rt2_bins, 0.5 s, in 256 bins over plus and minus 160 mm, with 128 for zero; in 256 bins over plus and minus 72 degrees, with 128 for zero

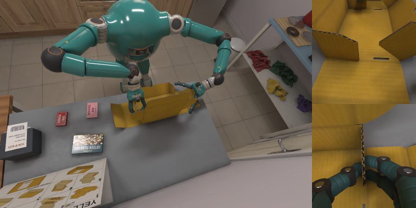R 551 -122 42, 66 0 -75, 0 -100 0, 0, tips 0 -8 145, 12 7 146, -12 7 146. L 522 148 43, 8 -88 -47, -100 -4 -9, 126, tips 0 102 126, 12 -102 129, -12 -102 129. Base. Camera 810 -226 798, -35 26 -90, 31 94 15

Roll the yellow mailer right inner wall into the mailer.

0 128 128 128 128 128 128 255 128 128 128 128 128 128 128 128 128 128 96 109 128 128 127 0 128 128 128 128 128 128 128 128 128 128 128 128
